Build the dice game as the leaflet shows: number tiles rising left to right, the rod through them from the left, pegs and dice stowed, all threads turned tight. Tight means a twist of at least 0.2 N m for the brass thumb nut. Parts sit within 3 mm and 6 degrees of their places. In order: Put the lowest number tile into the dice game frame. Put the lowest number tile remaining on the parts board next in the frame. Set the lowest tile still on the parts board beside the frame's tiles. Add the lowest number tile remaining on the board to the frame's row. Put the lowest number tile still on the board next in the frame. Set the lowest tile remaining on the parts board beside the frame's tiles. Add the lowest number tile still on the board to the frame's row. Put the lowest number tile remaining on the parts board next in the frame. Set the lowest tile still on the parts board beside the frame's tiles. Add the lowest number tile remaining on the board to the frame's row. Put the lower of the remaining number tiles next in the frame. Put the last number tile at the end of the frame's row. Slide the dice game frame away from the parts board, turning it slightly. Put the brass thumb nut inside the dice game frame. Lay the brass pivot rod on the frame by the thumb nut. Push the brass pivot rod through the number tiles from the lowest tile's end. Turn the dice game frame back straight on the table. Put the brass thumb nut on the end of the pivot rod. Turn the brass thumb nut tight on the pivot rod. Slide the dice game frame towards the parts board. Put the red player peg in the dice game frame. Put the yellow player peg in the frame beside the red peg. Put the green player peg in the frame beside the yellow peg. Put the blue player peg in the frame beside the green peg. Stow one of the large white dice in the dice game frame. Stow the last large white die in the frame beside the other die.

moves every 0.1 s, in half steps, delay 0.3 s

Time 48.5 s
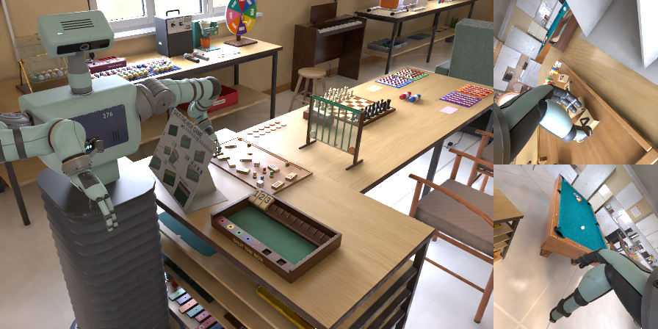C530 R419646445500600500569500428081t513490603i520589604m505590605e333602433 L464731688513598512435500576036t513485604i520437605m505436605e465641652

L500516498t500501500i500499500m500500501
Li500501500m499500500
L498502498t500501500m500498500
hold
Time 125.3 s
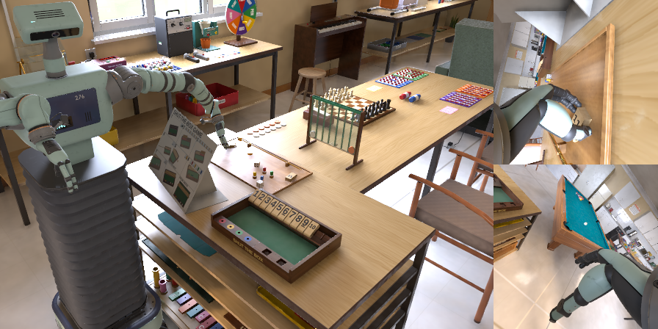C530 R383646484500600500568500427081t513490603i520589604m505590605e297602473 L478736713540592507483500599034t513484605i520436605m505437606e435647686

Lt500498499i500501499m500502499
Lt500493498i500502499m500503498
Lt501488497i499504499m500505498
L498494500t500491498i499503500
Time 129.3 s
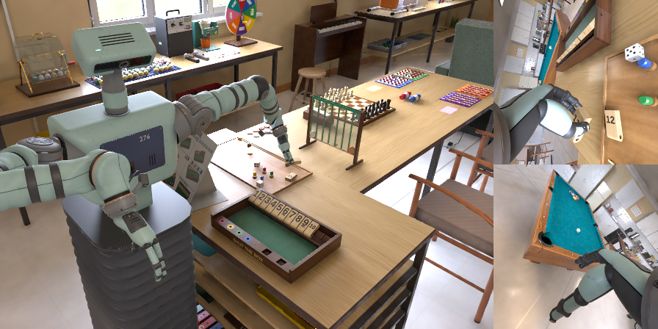C530 R453646408499600500568500427081t513490603i520589604m505590605e366602398 L549715637539592507484499599023t513478604i520442605m505443605e510624610

hold
hold
hold
hold
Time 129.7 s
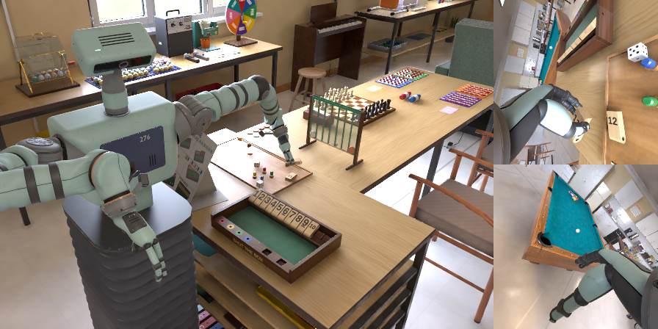C530 R453645408500600500568500427081t513490603i520589604m505590605e367602396 L549715637540592507484500599023t513478604i520442605m505443605e511624608

hold
hold
L502494481504508501500
L510490455511520502500
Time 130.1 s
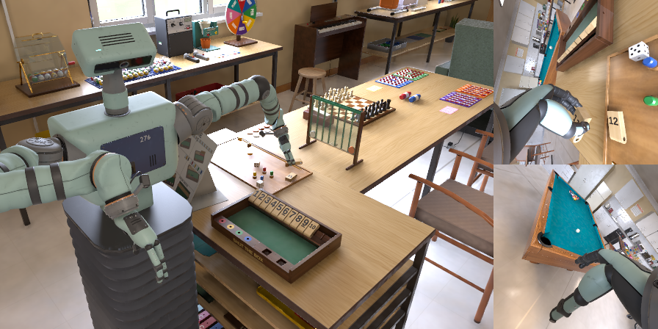C530 R454646407500600500568500427081t513490603i520589604m505590605e368602396 L550715636539592507484500599023t513478604i520442605m505443605e511624608

L521486423519536504500
L528484399528552508500t499490497i500504499m500506498
L531480384535566510500t499488497i500505499
L532480380540576513500m500507498
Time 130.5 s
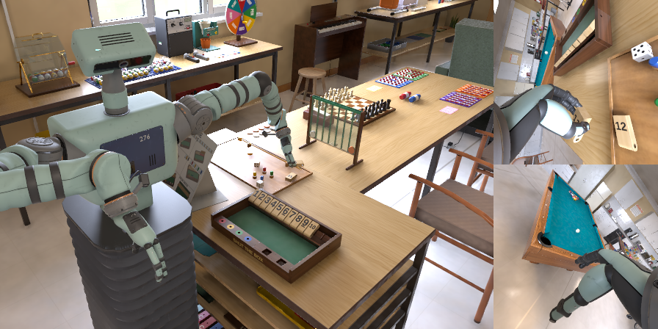C530 R453646407500600500568500427081t513490603i520589604m505590605e368602396 L551714630539592508494494600023t513478604i520442605m505443605e513620606

L531480384540580513500
L530480390540580513500t501488497
L527482395540578515500
L525484396541576517500
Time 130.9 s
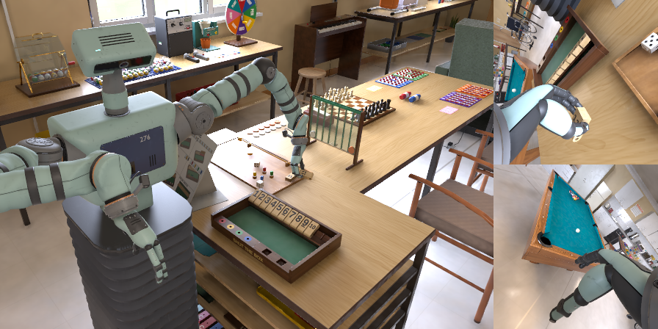C530 R454646407500600500568500427081t513490603i520589604m505590605e368602396 L558711604537592513545469584022t512477604i520442605m505442605e515606600

L519488395541578517500
L514490392543580519500
L507494386543578519500
L500496377544578521500
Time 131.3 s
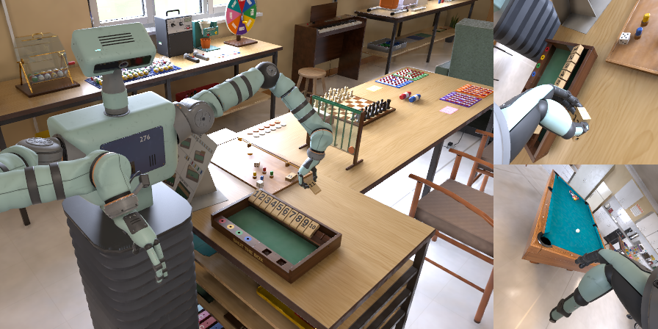C530 R454646407500600500568500427081t513490603i520589604m505590605e368602396 L564708581536592518586460532022t512477604i520442605m505442605e518609597

L498496373540576522500
L495498372538570522500
L493506389531558520500t502488497
L493516409524544513500
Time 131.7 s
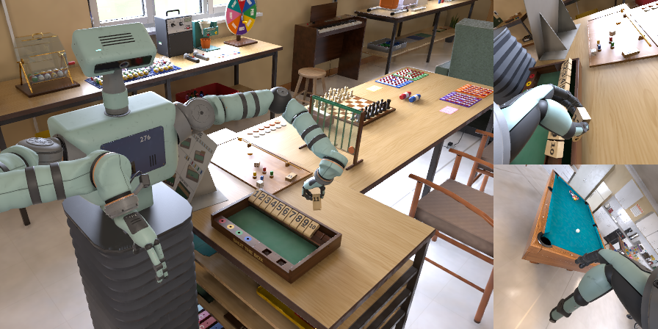C530 R454646407500600500568500427081t513490603i520589604m505590605e368602396 L566708556534590525590475465022t512477604i520442605m505442605e529627586

L495524442516528507500t502489497
L496526472507514505500t502492498i499503500m500505498
L498518490502506502500
Lt501492498
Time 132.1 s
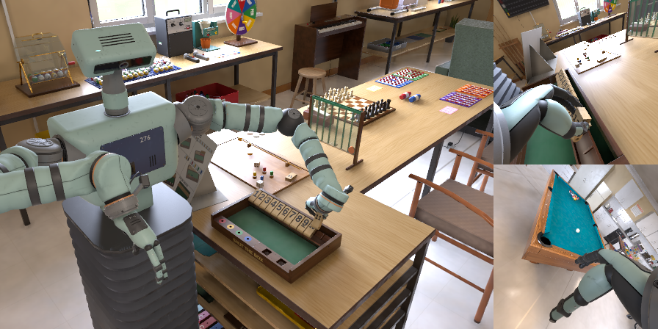C530 R454646407500600500568500427081t513490603i520589604m505590605e368602396 L565711534534589530571497430022t513477604i520442605m505443605e537636560

L498498500
hold
L498498500500500502500
L503508497513496511500
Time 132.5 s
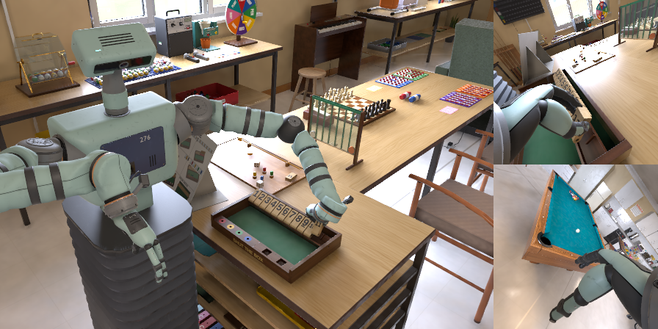C530 R454646407500600500568500427081t513490603i520589604m505590605e367602396 L565715532534589531568500427023t514478604i520442605m506443605e537639554

L509520494527492520500
L509518494522494517500t500490498i500504499e490524412
L503510497t500489497i500505499m499506498e494510454
L500502500502500500500t500490498i500504499
L500498500500500498500t500492498i500503499m500505498
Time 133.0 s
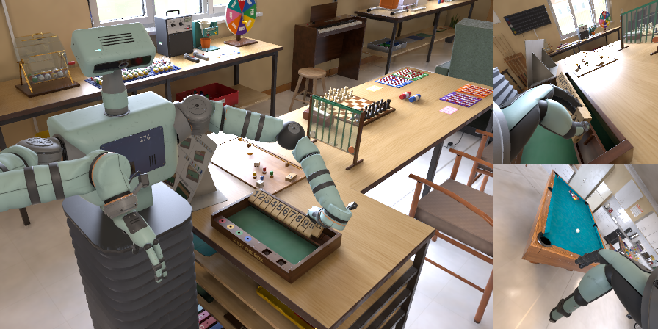C530 R453646407500600500568500426081t513490603i520589604m505590605e367602396 L566717531525588541570513429023t514478604i520442605m506443605e536642544

L497500503492506492500
L491502506484512485500
L491504506485512487500t500490497i499504499
L492502502490508492500t500488497m499506498
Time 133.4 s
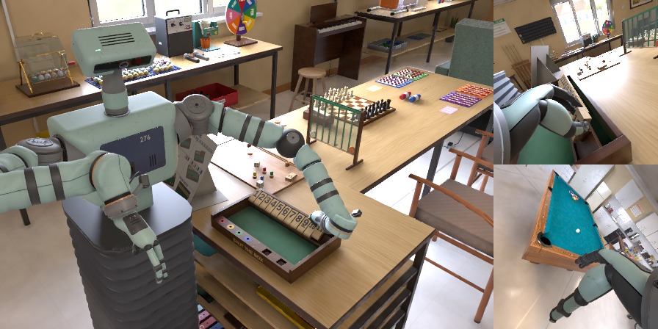C530 R453646407500600500568500427081t513490603i520589604m505590605e367602396 L567719531522587545570518431023t513478604i520442605m505443605e535644538

L492500500t500491498i499503500m500505499
Lt500492498
hold
Li500504499
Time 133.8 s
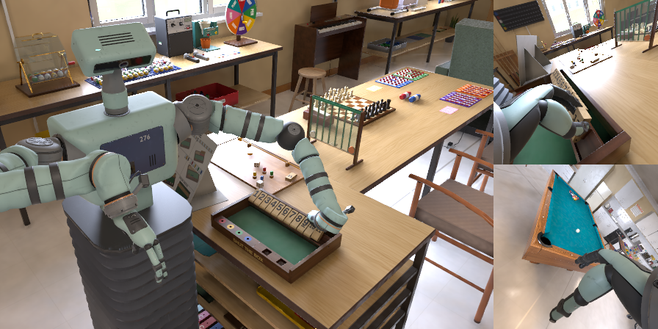C530 R453646407500600500568500427081t513490603i520589604m505590605e367602396 L566720531533588534565505424023t513478604i520442605m505443605e537641547

hold
hold
L498498502
L499498504
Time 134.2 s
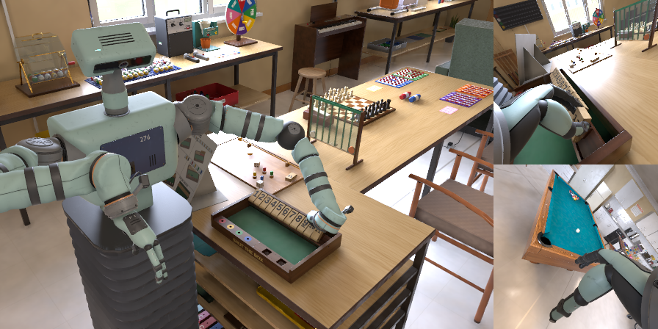C530 R454646407500600500568500427081t513490603i520589604m505590605e367602396 L566721531533588534565505424023t513478604i520442605m506442605e537641547

hold
hold
L496494501t500493498i500502499m499504498
Lt500497500i500501500m500502500
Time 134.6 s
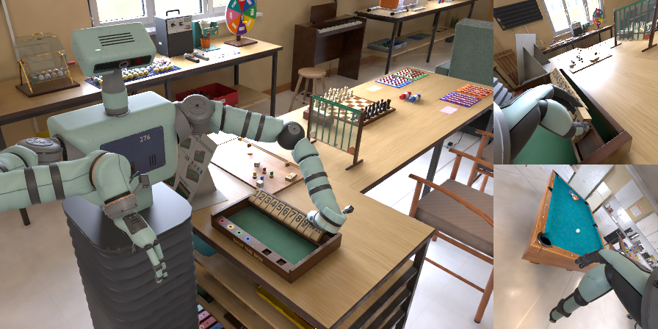C530 R454646407500600500568500427081t513490603i520589604m505590605e367602396 L566721531533588534565505424023t513478604i520442605m506443605e537641547

Lt500501500i500499500m500499500
L498494500i500499500
L498494498t500501500i500498500m500498500
L496492499t500502500i500497500m500497500
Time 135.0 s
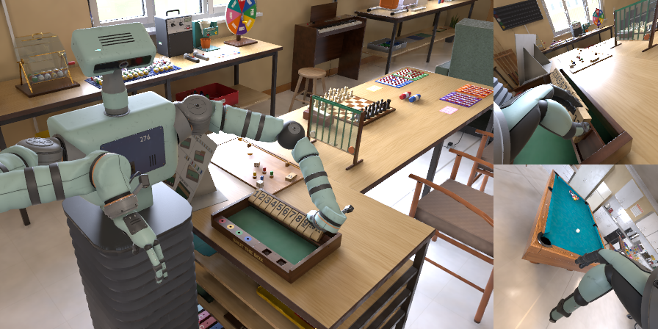C530 R454646407500600500568500427081t513490603i520589604m505590605e367602396 L566720531533588534565505424023t513478604i520442605m505443605e537641548

L493478504500496498500t500504500i500495500m500495500
L491466514495490497500t500505500i500497500m500495500
L485468553486468491500i500498500
L482474592476444485500
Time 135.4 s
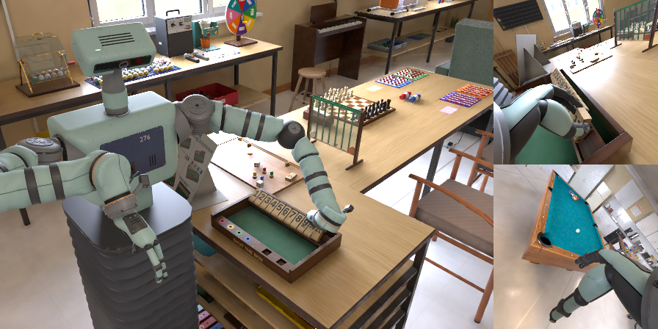C530 R454646407500600500568500427081t513490603i520589604m505590605e367602396 L566720531533588534565505424028t513480604i520440605m506440606e537641548

L485484612469428480500
L486492616466420479500
L488494609469416480500
L488496601469416480500
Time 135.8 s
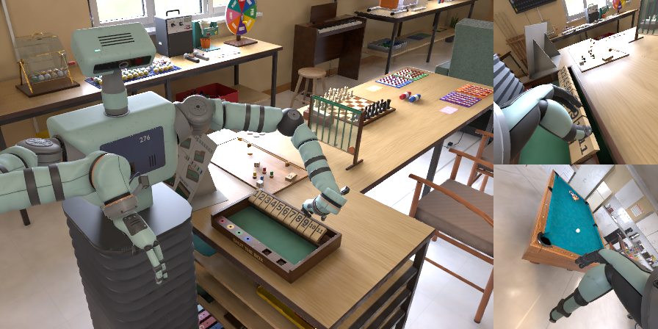C530 R454646407500600500568500427081t513490603i520589604m505590605e367602396 L563714542532589532581492442036t513485604i520436605m506436606e536635564

L487498597469414480500
L487500593469414482500
L486502591469414482500
L486504591471412482500
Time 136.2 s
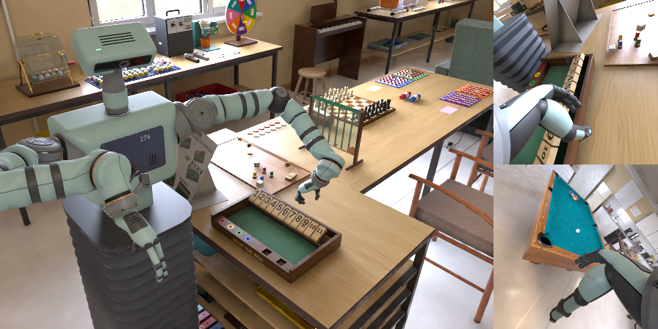C530 R454646407500600500568500427081t513490603i520589604m505590605e367602396 L560713565527592529596471504036t513485604i520436605m506435606e527626590

L486504591474412483500
L487506593474412485500
L487508597476410485500
L488510599478410485500
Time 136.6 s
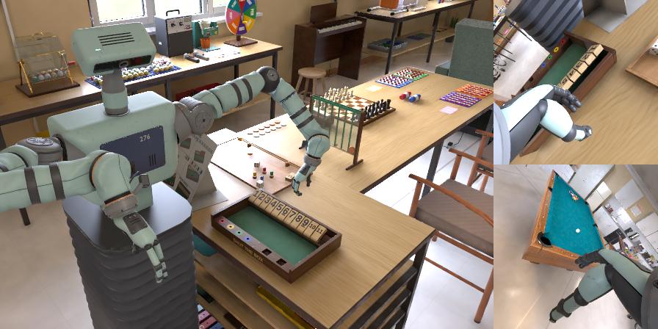C530 R454646407500600500568500427081t513490603i520589604m505590605e368602396 L557715585521595524567468567037t513485604i520436605m506435606e518612599

L486510602480412486500
L483512606480410486500
L482514611483410488500
L482518611485414489500
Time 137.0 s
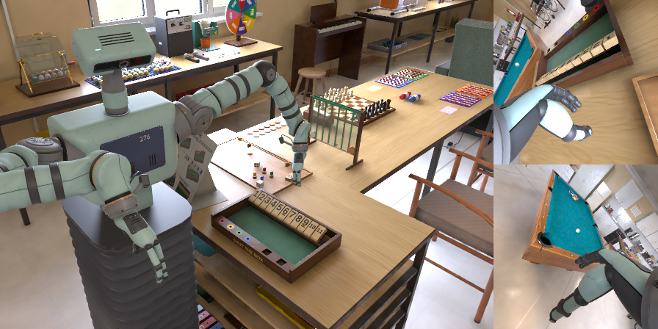C530 R454646407500600500568500427081t513490603i520589604m505590605e368602396 L554717604516597519506480598037t513485604i520436605m506435606e516609601

L483530594488428491500e485554524
L486540571492446494500
L492542537495466495500
L495536513500482498500
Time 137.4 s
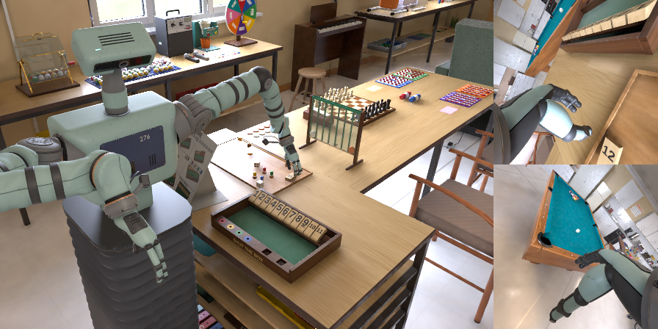C530 R454646407500600500568500427081t513490603i520589604m505590605e368602396 L551721627512598515442495581037t513485604i520436605m506435606e512617606

L497520505
L498504500
hold
L498496500500500498500
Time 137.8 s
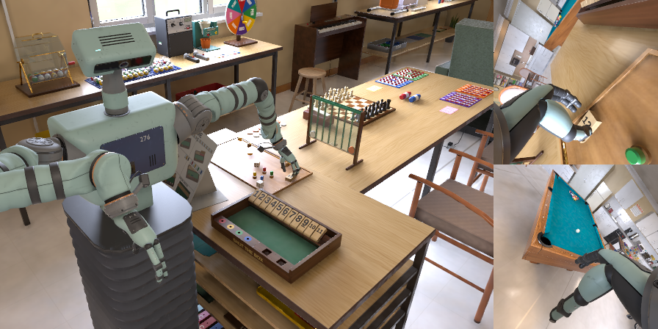C530 R454646407500600500568500427081t513490603i520589604m505590605e368602396 L549730637510599513421500562037t513485604i520436605m506435606e510628610

L498496500
hold
hold
hold
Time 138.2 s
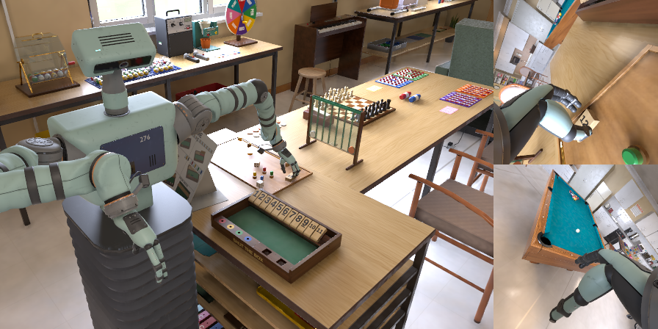C530 R454646407500600500568500427081t513490603i520589604m505590605e368602396 L549731637511599513421500561037t513485604i520436605m506435606e510628610

L498496498
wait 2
L498506498
L498516498
L498520500
L498518500
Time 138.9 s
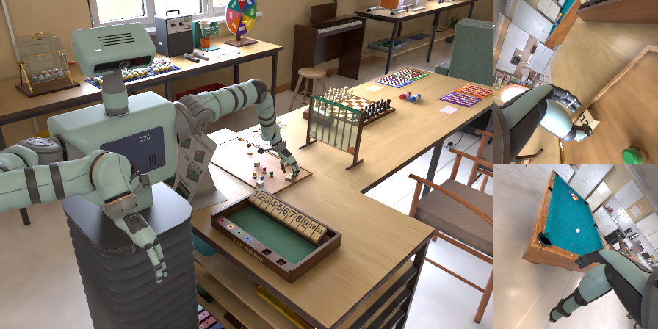C530 R454646407500600500568500427081t513490603i520589604m505590605e368602396 L549731637511599513421500561037t513485604i520436605m506435606e510628610

L498508500
hold
hold
hold
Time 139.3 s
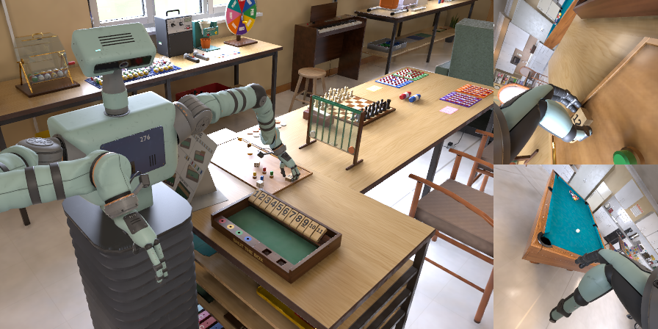C530 R454646407500600500568500427081t513490603i520589604m505590605e368602396 L549735637511599513421501561036t513485604i520437605m506435606e509633611

Lt500497500i500502500m500504499
Lt500494500i500504500m500506499
Li500504500m500505500
Lt500495500i500504500m500505500
L496500501t500496500i500505500m500504500
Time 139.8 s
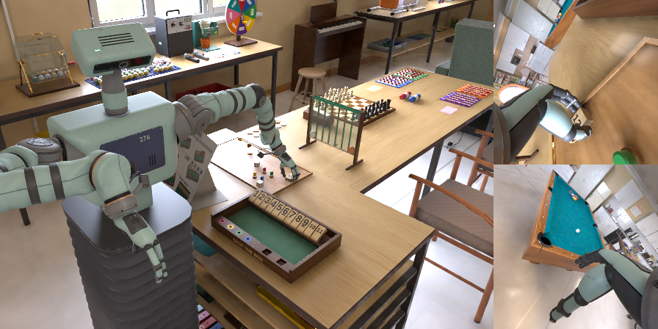C530 R453646407500600500568500427081t513490603i520589604m505590605e368602396 L549735637511599513421501561034t513484604i520437605m506438605e509633611

Lt499500500
Lt499501500i500505500m500499500
Li500505500m500499500
Lt500496499i500501499m500502499
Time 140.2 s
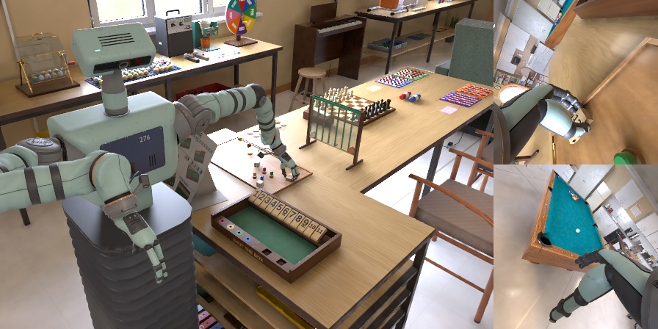C530 R454646407500600500568500427081t513490603i520589604m505590605e368602396 L550735637511599513421501561026t513479605i520439605m506442605e509633611

Lt501490498i500502499m499505499
L498492500t501489498i499503499m499506499
L498472498
L499450494502506500500i499504499m500506498
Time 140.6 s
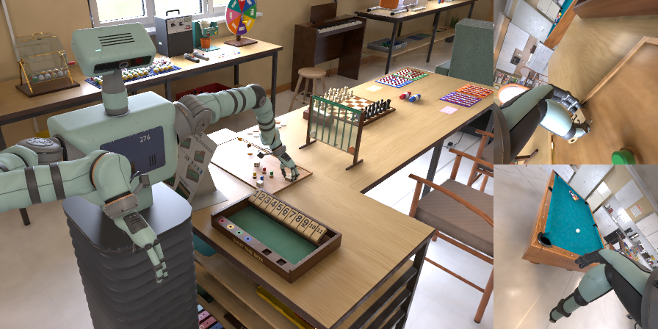C530 R454646407500600500568500427081t513490603i520589604m505590605e368602396 L549736637511599513421501561025t513479604i520442605m506442605e509633611

L510430473508528500500i500505499
L522420444513552503500t500490497m500507497
L534434414517572504500t500488497i500505499
L544454396520584506500t500487497i499505499
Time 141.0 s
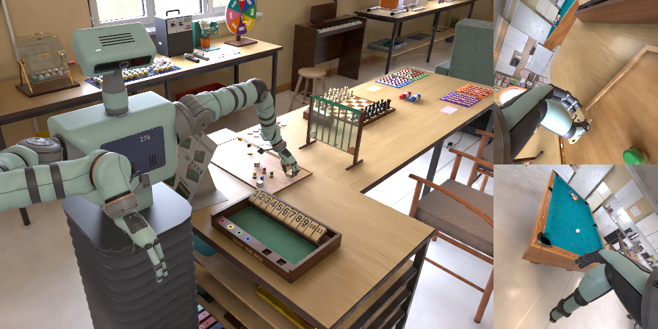C530 R454646407500600500568500427081t513490603i520589604m505590605e368602396 L550729636512598515424499565023t513478604i519442605m505443606e510628610

L547466391525588509500
L544472396527590510500
L541472400529590512500
L539472403531590511500
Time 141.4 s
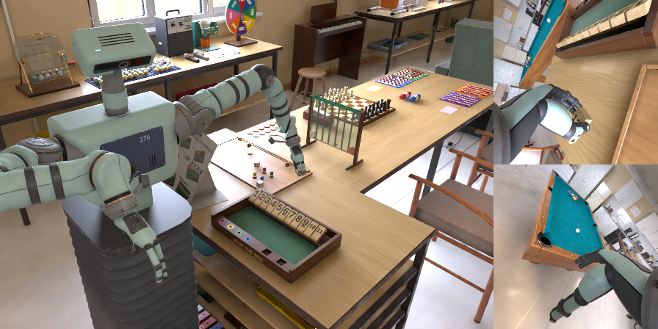C530 R454646407500600500568500426081t513490603i520589604m505590605e368602396 L558717617518596521470485594022t513478604i520442605m505443605e514613603

L537474403534588513500
L536476406536586514500
L529478405539584516500
L521484403543582517500
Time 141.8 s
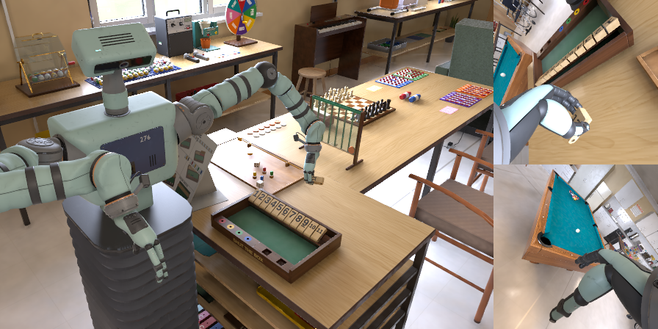C530 R454646407500600500568500427081t513490603i520589604m505590605e368602396 L567712595527593527537465586022t512478605i519442605m505443605e517609599

L511488397545580518500
L502492393546580520500
L494494386546580522500
L489496379548578522500
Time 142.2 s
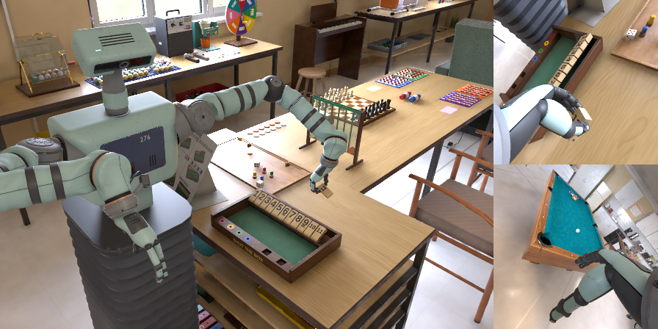C530 R454646407500600500568500427081t513490603i520589604m505590605e368602396 L573708574534588534583455533022t512478605i519442605m505443605e523620594

L485498374550574521500
L485498374548568522500
L489506390541554519500
L490516412532542515500e500520367
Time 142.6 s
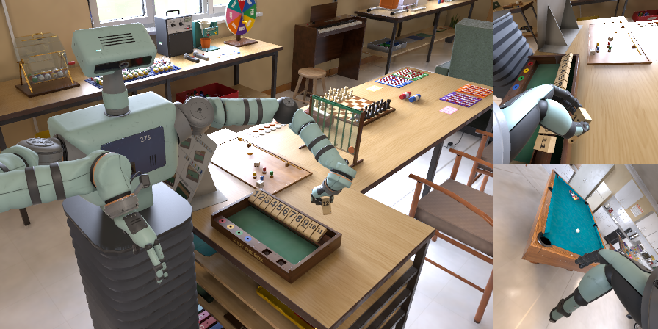C530 R454646407500600500568500427081t513490603i520589604m505590605e368602396 L573708550542581540589471465022t512478605i519442605m505443605e534632574

L491524445518526508500e493516405
L494526473509514502500
L496516491
L498504500500502500500t500492498i500503500m500505499
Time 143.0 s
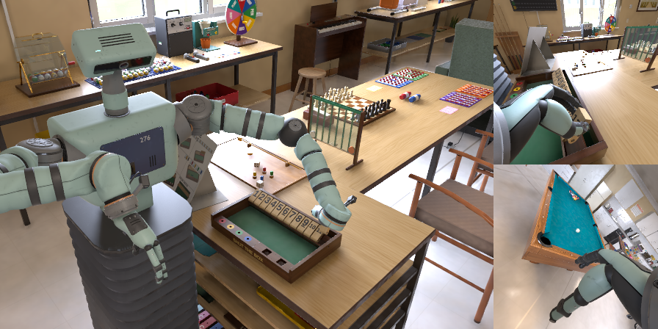C530 R454646407500600500568500427081t513490603i520589604m505590605e368602396 L571711528547576545571498430022t512478605i519442605m505443605e538637544

hold
Lm500506498
hold
L498502498501500504500
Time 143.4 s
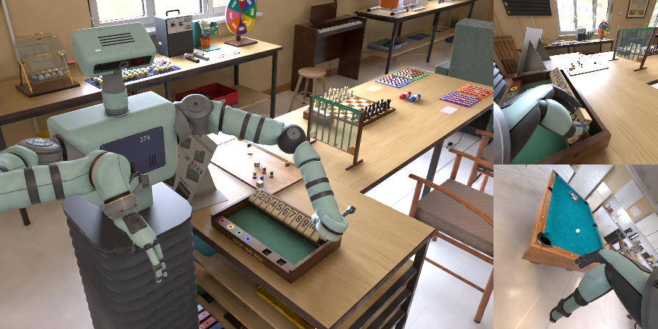C530 R453646407500600500568500427081t513490603i520589604m505590605e367602396 L570715526548575545568500427023t512478605i520442605m505443605e536639537

L498510498502502508500
L500510500501502506500
L500508502
L500504502
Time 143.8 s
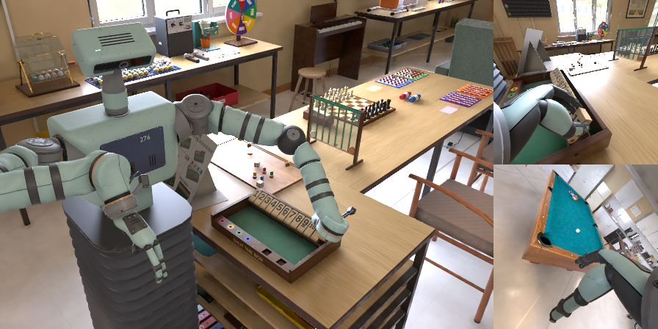C530 R453646407500600500568500427081t513490603i520589604m505590605e367602396 L571716525547576545568502427023t512478605i520442605m505443605e536640536

L502500500
L502506500
L500512502
L498510502
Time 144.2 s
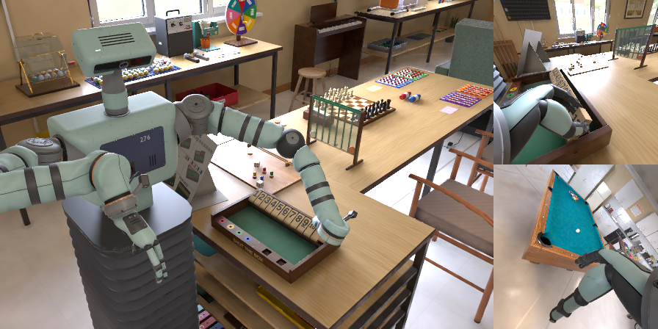C530 R454646407500600500568500427081t513490603i520589604m505590605e367602396 L571718525546576546568503427023t512478605i520442605m505443605e535642535

L496506501
hold
hold
hold
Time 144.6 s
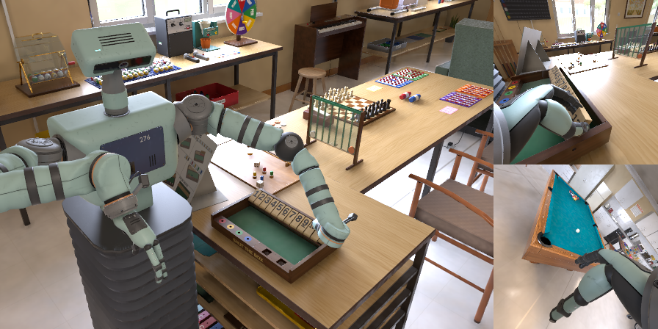C530 R453646407500600500568500427081t513490603i520589604m505590605e367602396 L571720526546576546568503427023t512478605i520442605m505443605e535644534

L496496501t500496499i500501499m500503499
L496494499t500499500i500501500m500501500
Lt500501500i500499500m500499500
Lt500501500i500498500m500498500
L498494500t500502500i500497500m500498500
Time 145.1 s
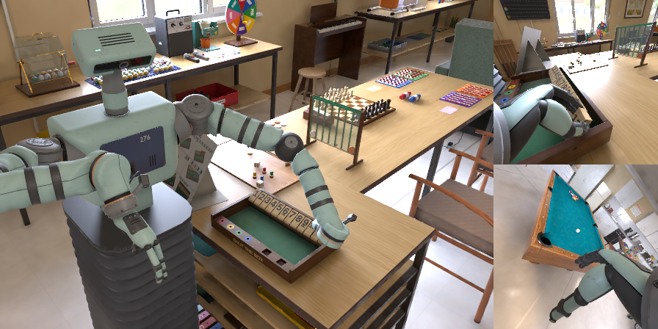C530 R453646407500600500568500427081t513490603i520589604m505590605e367602396 L571721525546576545568503426024t512479605i520442605m505443605e534645534

L496492499t500503500i500497500m500497500
L489480496500498500500t500508500i500492500m500492500
L478468495494492499500t501513500i500488500m500487500
L445466494474474496500t501515500i500486500m500486500
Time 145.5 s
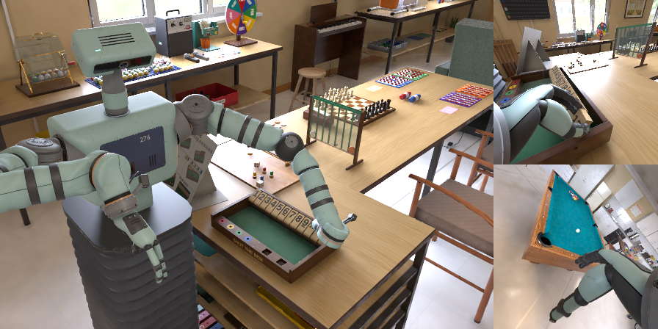C530 R454646407500600500568500427081t513490603i520589604m505590605e367602396 L571720525546576545568503426028t512481605i520440605m506440606e535644534

L410472494457452493500
L397480497450436495500
L397490499446428498500
L402494500447422502500
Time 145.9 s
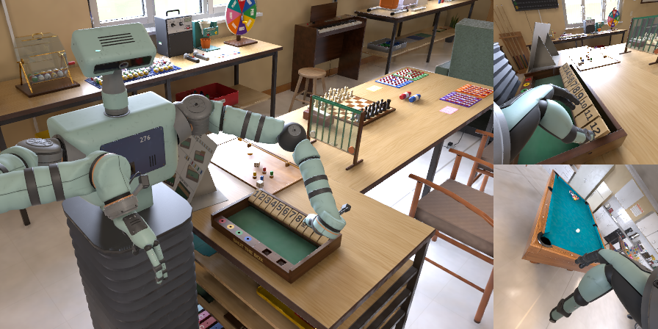C530 R454646407500600500568500427081t513490603i520589604m505590605e367602396 L562715523542581541577492437055t513494605i520426605m506426606e537639540

L403494500450418507500
L403496500453418511500
L402502500458416514500e444514615
L401524498463418519500
